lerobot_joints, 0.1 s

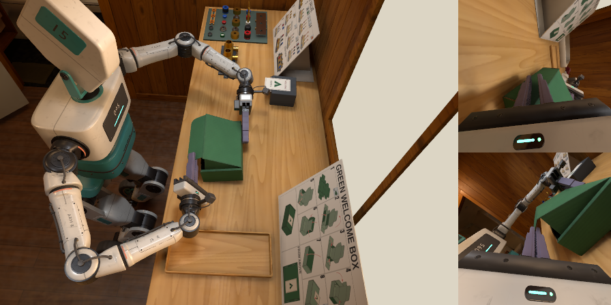R joints 69 62 -79 98 -9 61 -37, 422 -88 120, -14 99 -3, 51 5 -86, 2. L joints 89 38 -96 68 -27 55 10, 601 59 62, 10 -88 -46, 1 -46 89, 17. Torso joints 244. Base. Camera 595 -702 1029, -4 58 -81, 99 11 2
{"right_j1.pos": 69.3, "right_j2.pos": 61.6, "right_j3.pos": -79.5, "right_j4.pos": 98.3, "right_j5.pos": -9.1, "right_j6.pos": 61.4, "right_j7.pos": -37.1, "right_grip.pos": 2, "left_j1.pos": 89.2, "left_j2.pos": 38.5, "left_j3.pos": -96.0, "left_j4.pos": 68.4, "left_j5.pos": -27.2, "left_j6.pos": 54.8, "left_j7.pos": 10.0, "left_grip.pos": 13, "t1.pos": 244.4, "forward.pos": 0.0, "left.pos": 0.0, "turn_left.pos": 0.0}

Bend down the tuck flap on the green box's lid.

{"right_j1.pos": 67.9, "right_j2.pos": 59.4, "right_j3.pos": -75.2, "right_j4.pos": 95.9, "right_j5.pos": -11.5, "right_j6.pos": 61.5, "right_j7.pos": -49.3, "right_grip.pos": 0, "left_j1.pos": 87.9, "left_j2.pos": 36.9, "left_j3.pos": -96.3, "left_j4.pos": 69.9, "left_j5.pos": -27.3, "left_j6.pos": 52.1, "left_j7.pos": 11.3, "left_grip.pos": 11, "t1.pos": 244.7, "forward.pos": 0.0, "left.pos": 0.0, "turn_left.pos": 0.0}
